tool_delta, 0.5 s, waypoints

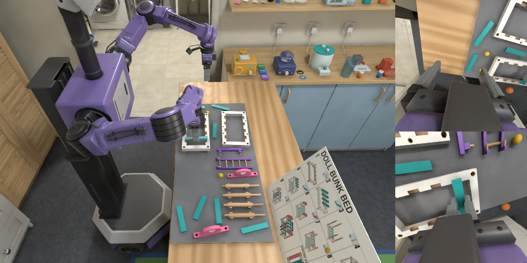R -17 856 780, 5 97 -22, 0 -22 -98, 19. L 38 736 1122, 0 100 0, 1 0 -100, 94. Base. Camera 926, -1 72 69, 100 1 0

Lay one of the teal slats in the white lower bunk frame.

R498500508499496499482 L501501501500500500500 B500500500
